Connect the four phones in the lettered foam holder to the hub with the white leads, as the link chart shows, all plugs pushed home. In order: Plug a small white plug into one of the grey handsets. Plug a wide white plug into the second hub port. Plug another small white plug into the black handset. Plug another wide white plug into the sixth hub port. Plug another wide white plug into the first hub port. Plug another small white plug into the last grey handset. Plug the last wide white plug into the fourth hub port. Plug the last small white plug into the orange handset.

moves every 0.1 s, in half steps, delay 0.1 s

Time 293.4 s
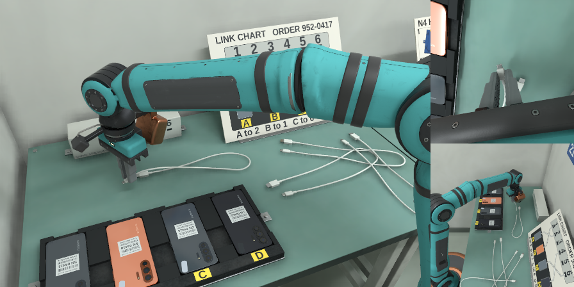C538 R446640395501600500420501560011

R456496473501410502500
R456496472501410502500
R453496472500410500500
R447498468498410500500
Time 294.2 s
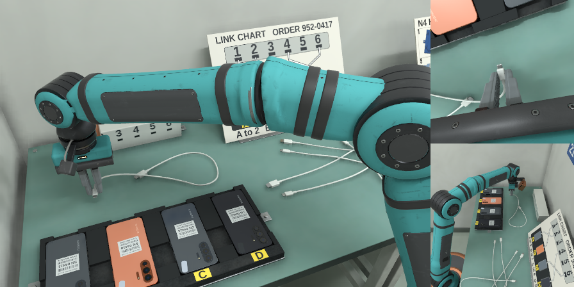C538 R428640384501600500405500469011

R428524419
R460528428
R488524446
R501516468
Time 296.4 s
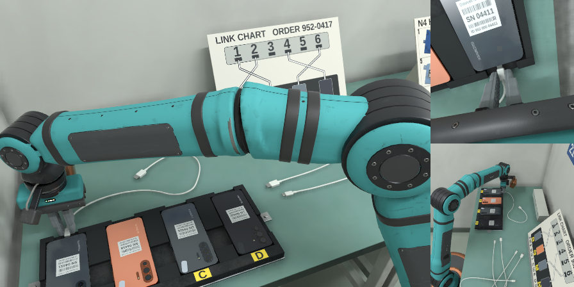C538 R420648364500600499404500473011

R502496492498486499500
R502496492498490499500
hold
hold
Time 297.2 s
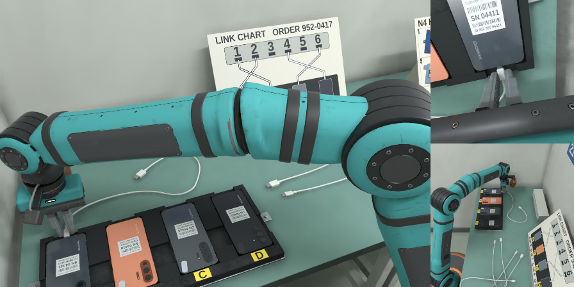C538 R419648363500600499406499465011

R508496484
R507496486
hold
R505496493
R503496497
R503496499
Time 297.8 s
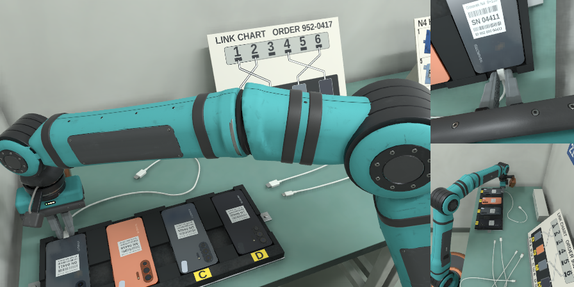C538 R420648362499600500406499465011

hold
hold
R501496496500500500510
hold
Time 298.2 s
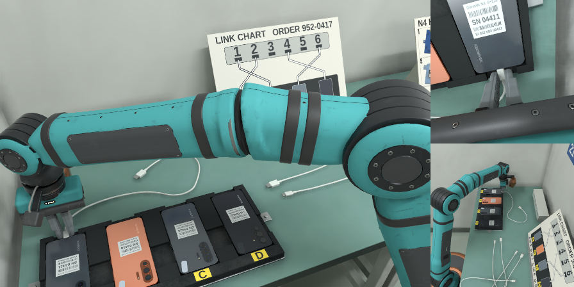C538 R419648362500600499406500465011

hold
hold
R504484501
R505458504
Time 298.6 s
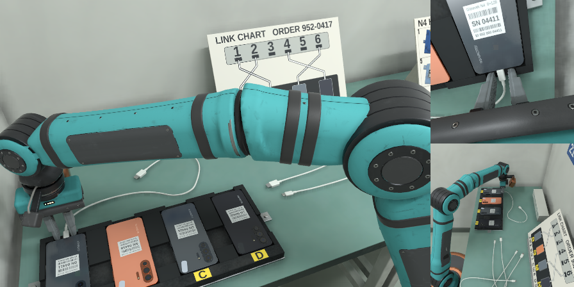C538 R419647362500600499406500465021

R516436521500490500513
R533424550504474501500
R546434575507452503500
R555454586508434506500
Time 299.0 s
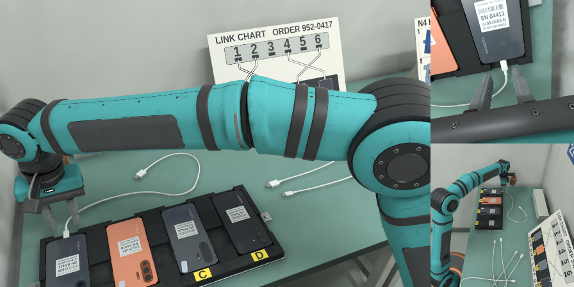C538 R421640365500600499408500461034

R552476583510420507500
R548488578511414509500
R544494572510412510500
R542494567508412511500
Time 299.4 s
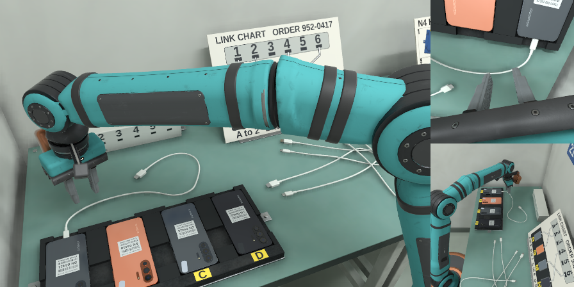C538 R429635379496600503431499428034

R539494563508412514500
R539494561506412515500
R538494560503412514500
R539494560502412514500
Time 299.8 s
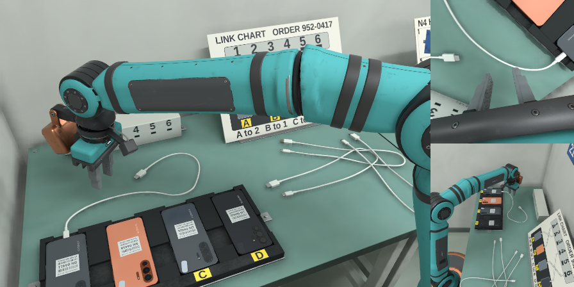C538 R435634389487599503474499403034

R539494561500412514500
R543494561498410514500
R545496565497410514500
R550500569495410513500
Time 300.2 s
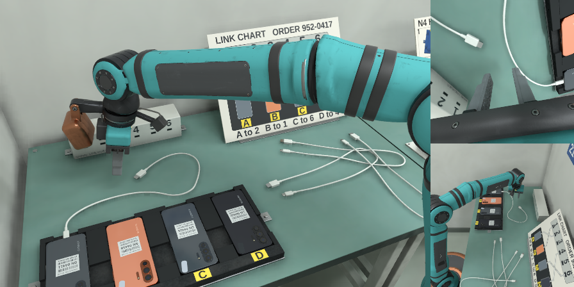C538 R441634399480598495523499403034

R547510567496418511500
R541524555495432509500
R528526536495452507500
R517520517
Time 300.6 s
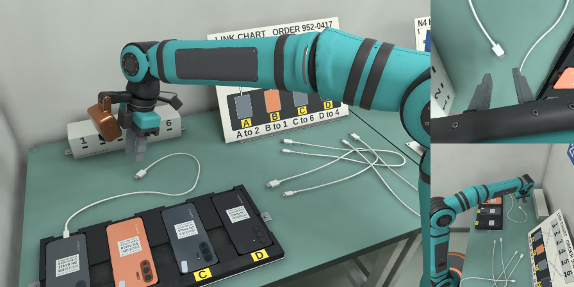C538 R449635410479596482565500424034

R509508505
hold
hold
hold
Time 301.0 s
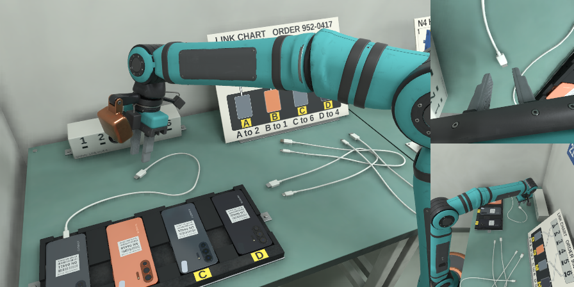C538 R451638413480595478573500432034

R501516499500488500492
R500534497500476500500
R500554497500470500500
R500558497500474500500
R503550498
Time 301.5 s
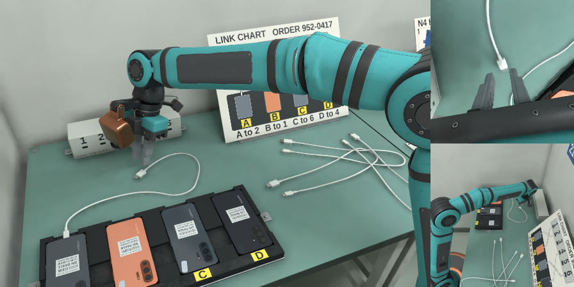C538 R450643412482595476579500439026

R503538498500492500500
R503522498
hold
hold
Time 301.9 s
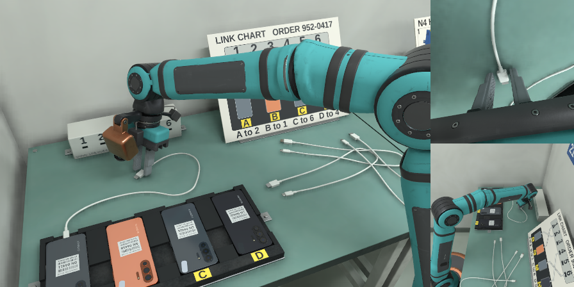C538 R450650412484595475583500445026

hold
R502496499500500500474
hold
hold
